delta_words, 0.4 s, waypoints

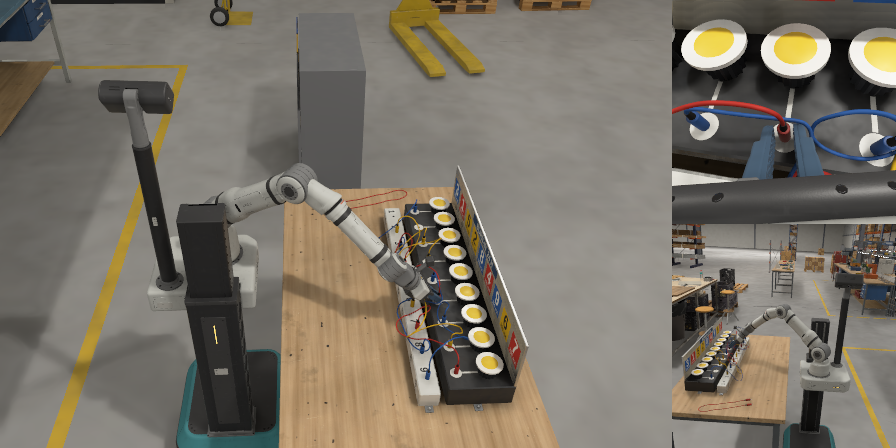R 334 1380 1402, 68 71 19, 27 0 -96, 18. Base. Camera 1480, 1 62 79, 100 -1 0

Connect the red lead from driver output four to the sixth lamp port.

R left 28 up 36 near 1 tipaway 0 open 15 B500500500
